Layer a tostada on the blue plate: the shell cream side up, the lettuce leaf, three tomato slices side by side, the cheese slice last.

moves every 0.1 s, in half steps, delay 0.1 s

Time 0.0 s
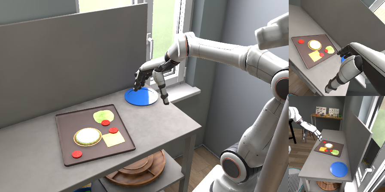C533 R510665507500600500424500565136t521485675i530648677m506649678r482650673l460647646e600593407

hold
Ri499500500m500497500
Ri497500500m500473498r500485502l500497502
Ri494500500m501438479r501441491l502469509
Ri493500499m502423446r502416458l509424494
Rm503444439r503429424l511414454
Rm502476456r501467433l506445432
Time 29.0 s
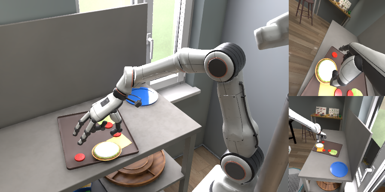C533 R461706483500600500407500463064t523533655i534675664m509562605r479686656l470556585e563596444

hold
hold
R503496500
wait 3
Rt500499501i500503498m500500501
Rt499493510i500496503m499501516r500487507
Rt498476520i500485508m498516545r502434515
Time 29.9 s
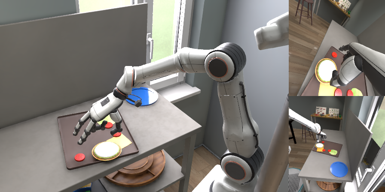C533 R461706483500600500407500464065t523532656i534675664m509562606r479685657l470556585e563596443

Rt498462519i500479511m499555566r505383480
Rt500466510i500481509m501582553r507393437
Rt500477501m502570525r509443425
Rt500488498m502531503r504488455
Rm501511499r499499486
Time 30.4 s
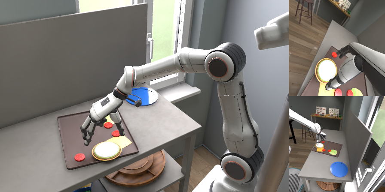C533 R461706483500600500407500464135t522489677i534648677m509643679r486557601l470556585e563596443

Rr500500497
hold
Rr500500499
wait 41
R501508496
R504520493500504500500
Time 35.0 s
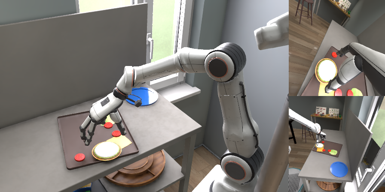C533 R461706483500600500407500464136t521484675i534647678m509649678r486557594l470556585e563596443

R506536487
R508544483500504500500
R505548486500506500500
R504546490
R504536496500504503500
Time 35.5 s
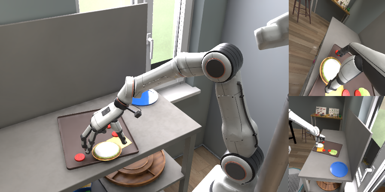C533 R462717480500600500405500468136t522484675i534647678m509649678r486557594l470556585e561597444

R504522498
R503514500
R501510499500500500500
hold
R503500500
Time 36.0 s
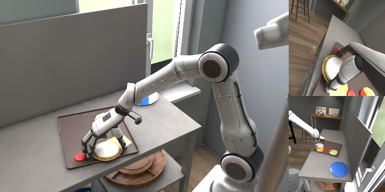C533 R462723480499600500405499469136t521484675i534647678m509648678r486557594l470556585e559598446

Rm500501500
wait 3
R503498500
hold
Rm499501500
R500498500
hold
Rt500507501i500498500m500498500
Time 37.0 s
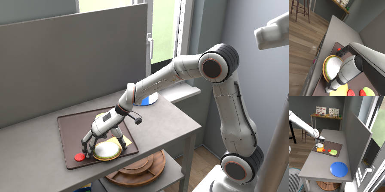C533 R462723480499600500405499469136t522484675i534647678m508650678r486557594l470556585e559598446

Rt500512501i500492500m501492500
Rt500514501i500490500m501488500
Rt499500500i500493499m500487500
Rt500503501i500503500m500501500
Rt500509502i500503501m500502501r500501497l501500497
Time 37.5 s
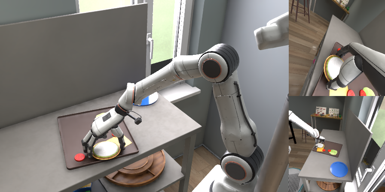C533 R462723480499600500405499469126t521491676i533637678m509639677r486557594l470556585e559598446

Rt501512502m500503501r500500496l501501496
Rt500507501i500499500m500498500r500500496
Rm500496500r500500496l501501496
Rr500500496
Rr500500496l500501497
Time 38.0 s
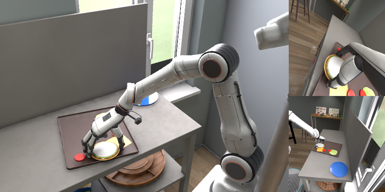C533 R462723480499600500405499469124t522498677i534641678m509644678r486557589l470557580e559598446

R503498500r500501496l500501497
R503494500
R503488503r499501497l500501497
R503480505
R506474508t500504500i500498500m500498500r499502498
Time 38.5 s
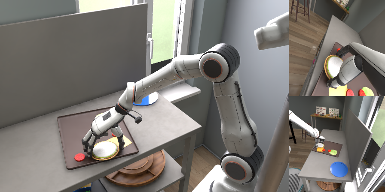C533 R462721480500600500405500469119t522500678i534641678m509641678r486558584l469558575e559598445

R510458522i500498500r500502498
R515446540500502500500t500502500i500498500m500498500
R523448564500506500500t499497499i500498500m500496500r500498512l501497510
R530462586500508500500i500496500m500495500
R525480577499506499500m500495500
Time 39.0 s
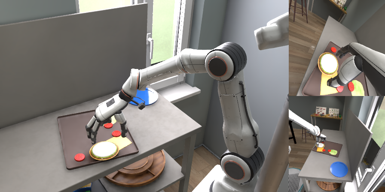C533 R466710492499600500404499472114t521502677i533637678m509637678r486557588l470556580e564596445

R513494539i500497500
R505500507t501503500i500501500m500499500r500500499
Rt501500500r501500500
R501498499500502500500t500494500i500504500m500504500r501500500
R500498494499510499500t500488500i500508500m500510500r500500501
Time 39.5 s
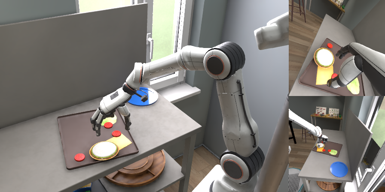C533 R468708499500600499403499474112t522501677i533636678m509634678r486557594l470556584e564597449

R497500489501520496500t500487499i500511499m500515500r499500500
R493500481503526494500t500489499
R490500475501528493500i500504499
R489502471501530493500
R488504468501532493500
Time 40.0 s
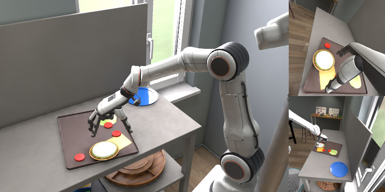C533 R466709495505600498400505495136t521484675i534648677m509649678r486557594l470556585e565596444

R488504465501532493500i500501500
R488502468501530493500
R490502472501528493500
R490500478501528496500
R493498483501526496500
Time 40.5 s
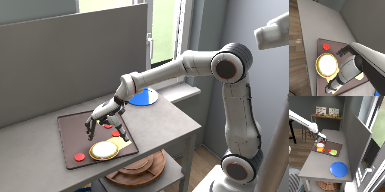C533 R463710487511599496404512524136t521484675i533647678m509649678r486557594l470556585e566594438

R497498489501520496500
hold
R501500499500502500500
hold
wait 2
R503514500
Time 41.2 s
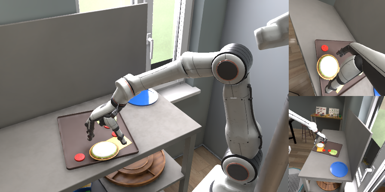C533 R462710485513599495407514535136t521484675i533647678m509649678r486557594l470556585e566594436

R503530500
R506538500
R508534497
R518522489
R526508483
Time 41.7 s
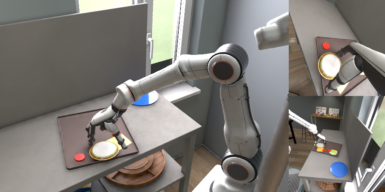C533 R463718485513599495407514535136t521484675i533647678m509649678r486557594l470556585e563595438

R529498483
R529498483
R527500484i500503499
R523498486
R512496492
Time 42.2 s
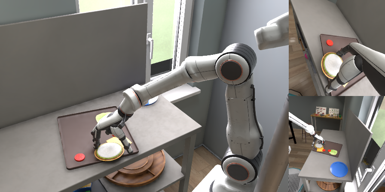C533 R470719480512599496407513535136t521484675i534648677m509649678r486557594l470556585e569593435

R505492497
R501490501i500499500
R500486503
R499484501500490500500
R500482500500480503500
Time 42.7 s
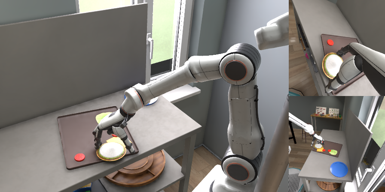C533 R471717480513599495407513535136t521484675i533648677m509649678r486557594l470556585e571592433

R500482500499474504500
R497482500499470507500
R494486497499466507500
R493490496499466507500
R491494495499466507500
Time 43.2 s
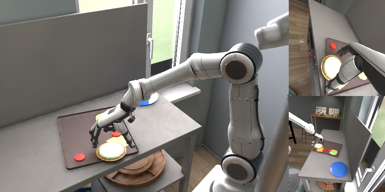C533 R470713479509600499401509510136t521484675i534649677m509649678r486557594l470556585e572592434

R491496495499464507500
R491498495499466507500
R494500495499468507500
R496500496497472506500
R497500497497478506500
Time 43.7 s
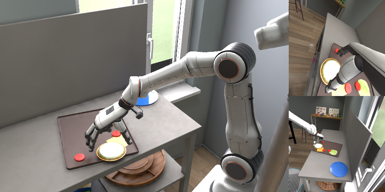C533 R467712478503600501402503478136t521484675i534649677m509650678r486557594l470556585e568594438

R499500499500488503500
R501498499500496500500
hold
hold
R506514508
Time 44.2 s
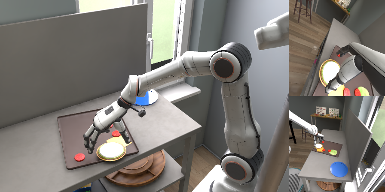C533 R466712477501600501406501467136t521484675i534649677m509649678r486557594l470556585e566594440

R509530514
R508538512
R506536508
R504530504
R503518500
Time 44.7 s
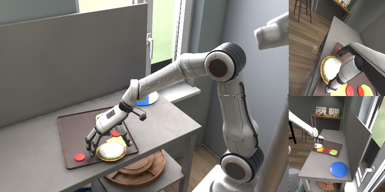C533 R467720480501600500405501467136t521484675i534649677m509650678r486557594l470556585e563596444

R501506499
R503500500
hold
hold
Rt500503501i500493501m500497500
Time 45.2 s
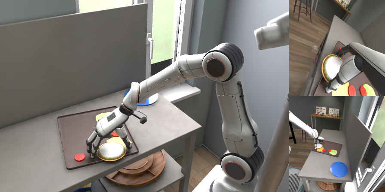C533 R467722480500600500405500467136t521484675i534649677m509650678r486557594l470556585e562597445

Rt500508501i500491501m500491500
Rt500512501i500492501m500488500
Rt500506500i500494500m500488500
Rt500498500i500499500m500494500
Rt500505501i500498500m500499500
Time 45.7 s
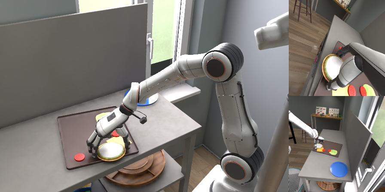C533 R467723480500600500405501467127t521491676i533639678m509639677r486557594l470556585e562597445

Rt500511502i500498501m500500501r500500497l500500498
Rt500515502i500495501m500498500r500500496l501500496
Rt500512502m500496501r500500496
Ri500493501m500494500r500500496l501501496
Rr500500496l501501496
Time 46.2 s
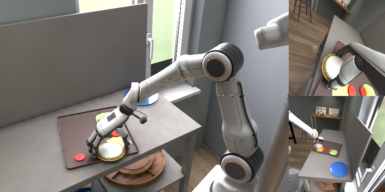C533 R467722480500600500405501468124t521495677i534639678m509640678r486557590l470556581e562597445

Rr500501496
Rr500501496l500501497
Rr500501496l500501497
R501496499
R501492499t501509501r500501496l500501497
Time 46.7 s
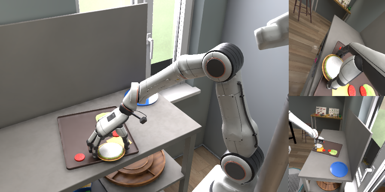C533 R467722480501600500405501468122t521495677i534638678m509639678r486558584l470558575e562597445

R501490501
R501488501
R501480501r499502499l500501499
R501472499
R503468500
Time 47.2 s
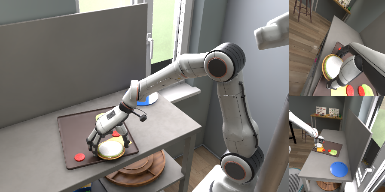C533 R467719480501600501405501468118t521498677i534636678m509637678r486559580l469559573e563596444

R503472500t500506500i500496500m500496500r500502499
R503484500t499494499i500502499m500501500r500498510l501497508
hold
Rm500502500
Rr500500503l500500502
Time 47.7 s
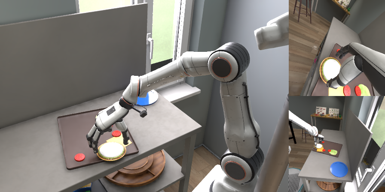C533 R467715480501600501405501468115t521499677i534634678m509635678r486558589l469557580e565595442

Rt500497500i500503500m500503500r500500503l500500502
R503500500t500492500i500505501m500509500r500500503l500500502
R501504501t501488498i500512499m500514500r500500503l501500502
R501508501t501490498i500510499r500499502l501500502
R501508501499500501500
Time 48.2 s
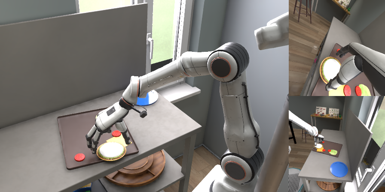C533 R467715480501600500405501467136t521488676i534644678m509646678r486558593l469556583e565595442

R504506501m500501500l500499501
R504506501i500501500l500499501
hold
hold
hold
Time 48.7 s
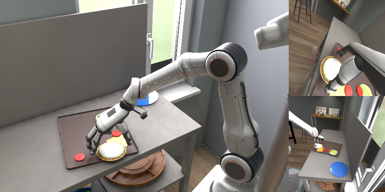C533 R467717481500600500405500467136t522484675i534649677m509649678r486557594l469555584e564596443

R500510500
R500520500
R501524501
R501518501
R501514501
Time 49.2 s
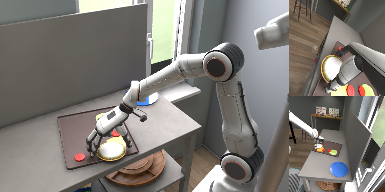C533 R467722481500600500405500467136t522484675i534649677m509649678r486557594l469555584e562597445

R501510499
hold
R503504500
hold
hold
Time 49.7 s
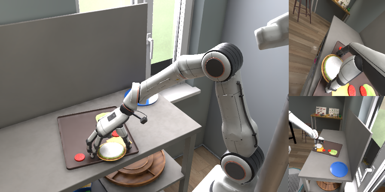C533 R467723481499600500405499467136t522484675i534649677m509649678r486557594l469555584e561597445

Rt500503501i500499500m500499500
R503500500t500510501i500494501m500493500
R503498500t500510501i500493501m500488500
Ri500493501m500493501
R501498499t499498500i500495500m500494501
Rt500504501i500499500m500498501
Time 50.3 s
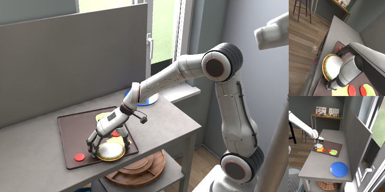C533 R467723481499600500405499467128t522493676i534642678m509642677r486557594l469555584e561597445

Rt500508501m500497500r500501497l501500498
Rr500500496l501501496
R505498494t500506501i500499501r500500496
R508498485t500504501i500498501r500500496l500501497
R508498483r500501497l500501497
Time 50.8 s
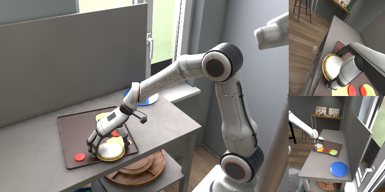C533 R467723480500600500405500468126t522495676i534642678m509642677r486557590l470556581e562597445

R508498485r500501497
R505498491
hold
hold
hold
Rt500502500i500499500m500498500
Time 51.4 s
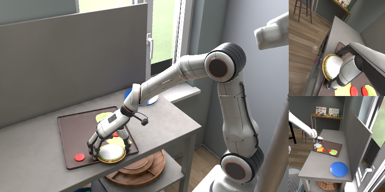C533 R468723477500600500405500468125t522495677i534641678m509641678r486558587l470557578e563596443

Rt500499500i500501500m500501500
hold
Rt500498500i500502500m500502500
Rt500498500i500502500m500503500
Rt500497500i500502500m500503500
Rt500493499i500504499m500506500r500500503l500499502
Rl501498504
hold
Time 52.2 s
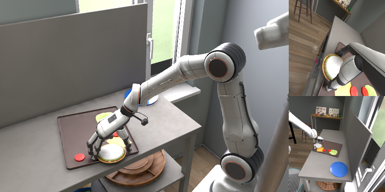C533 R468723477500600500405500467136t521488676i534646678m509647678r486557588l469557579e563596443

Rm500500501r500500503l500500502
Rm500499500r500500503l500500502
Rm500499500r500500503l500500502
Rr500500502l501500502
hold
hold
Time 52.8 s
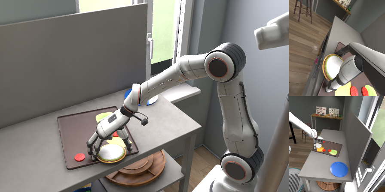C533 R468723477500600500405500467136t521486675i534648677m509648678r486557593l470556584e563596443

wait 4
R503500500
R503502500
hold
R501502499
hold
hold
R503502500
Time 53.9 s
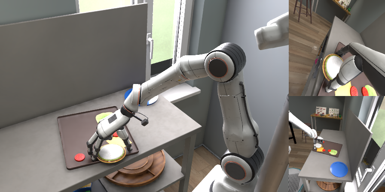C533 R468723477499600500405499467136t521486675i534648677m509648678r486557593l470556584e563596443

Rm500501501
Rt500507501i500495501m500496501
Rt500509501i500493501m500490500
Rm500489500
Rt500505500i500496500m500495500
Rt500502501i499500500
Rt500506502i500499501m500497501r500500498l500500499
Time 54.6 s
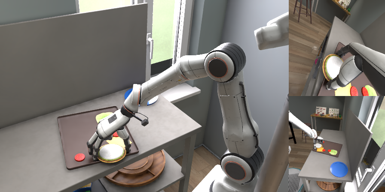C533 R468723477499600500405499467127t522493676i534641678m509642677r486557593l470556584e563596443

Rt500509502i500497501m500496501r500500496l500500496
Rl501500496
Rt500507501r500500496l501501496
Rm500495501r500500496l501501496
Rr500500496
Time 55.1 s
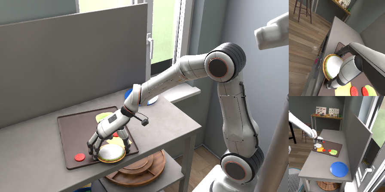C533 R468723477499600500405499467125t522496677i534641678m509642678r486557589l470556580e563596443

Rr499501496l500501497
R503496500r499501496l500501497
R503492500
R503484500r500501496l500501497
R501476499
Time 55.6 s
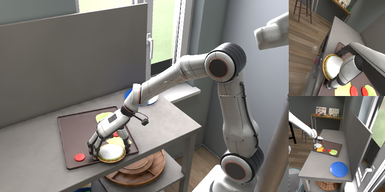C533 R468722477500600500405500468124t522496677i534641678m509641678r486558583l470558575e563596443

R501468499
R503468500r500502499l500501499
R501478501
hold
Rr499501499
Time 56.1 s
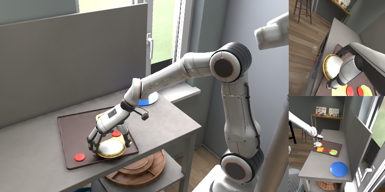C533 R468716477500600500405500468124t522496677i534640679m509641678r486560580l469559573e566595441

hold
R503498503
R506498514500502500500
R511498529500506500500
R515498549500508500500
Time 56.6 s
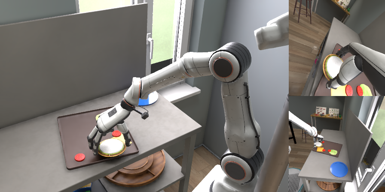C533 R469716479500600500405500469124t522496677i534640679m509641678r485561579l469560572e566595441

R519496566500508500500
R524496584500508500500
R528496595500508500500
R528498600500510500500
R528498598501510501500
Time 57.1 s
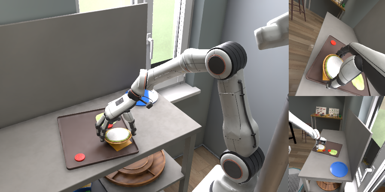C533 R474715501500600499403500476124t522496677i534640679m509641678r485561579l469560572e565597448

R528496598503510500500
R528496600503510500500
R528496600501510499500
R529496599501510499500
R529496599503512500500
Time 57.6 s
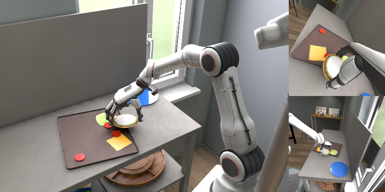C533 R482715529500600499401500485124t522496677i534640679m509641678r485561579l469560572e563602461

R528498598501512501500
R528496600503512500500
R528496598503510500500
R526496596503510500500
R528498598503510500500
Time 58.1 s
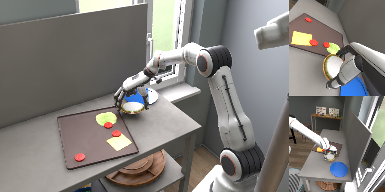C533 R489714556500600499400500496124t522496677i534640679m509641678r485561579l469560572e563611475

R527496599501510501500
R527496599501510501500
R528496598503510500500
R525496592503510500500
R521496578503508500500
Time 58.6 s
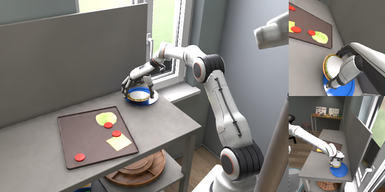C533 R496714583500600499400500505124t522496677i534640679m509641678r485561579l469560572e564626491

R518498564503508500500
R512498546503508500500
R507496528503506500500
R502496513
hold
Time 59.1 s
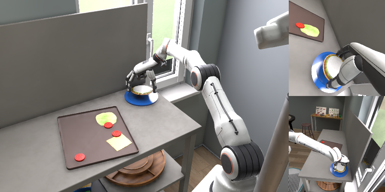C533 R500714598500600499401500511124t522496677i534640679m509641678r485561579l469560572e564641501

hold
hold
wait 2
R500496497
R498496496
hold
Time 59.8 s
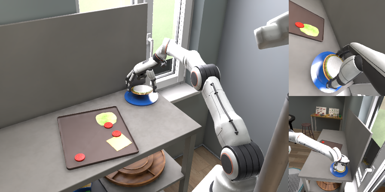C533 R500714598500600500401500511124t522496677i534640679m509641678r485561579l469560572e564641501

hold
R499498499
R493508496499502501500
R490520493
R491524495497500500500
